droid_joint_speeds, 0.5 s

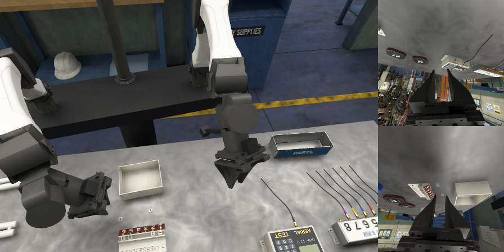R joints 17 46 58 56 58 -51, 535 -88 62, 12 60 -79, -97 25 5, 22. L joints 8 24 85 28 101 26, 574 240 121, 68 9 -72, -31 93 -18, 30. Camera 797 66 645, -62 16 -77, 25 97 0

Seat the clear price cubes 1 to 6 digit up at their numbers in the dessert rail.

[0.03, 0.31, -0.31, 0.07, -0.13, -0.34, 0.74, 0.00, 0.00, 0.00, 0.00, 0.00, 0.00, 0.60]
